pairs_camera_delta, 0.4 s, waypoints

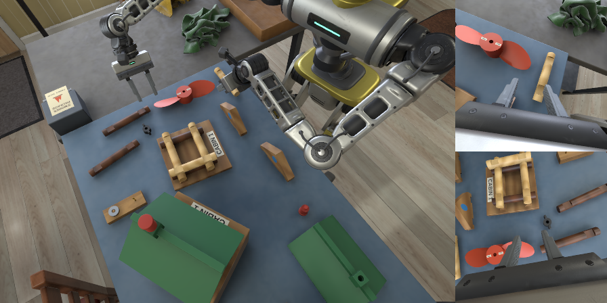R -258 -183 861, 27 80 54, -88 44 -20, 42. L -2 -234 927, -36 -2 93, 76 -58 28, 52. Base. Camera 771, -4 -48 -88

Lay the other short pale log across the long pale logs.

R: position x=+0 y=+0 z=+0 | L: position x=+13 y=-32 z=+22 rotation rx=+1.0 ry=+3.6 rz=+8.0 | base forward=+0 left=+0 turn_left=+0.0
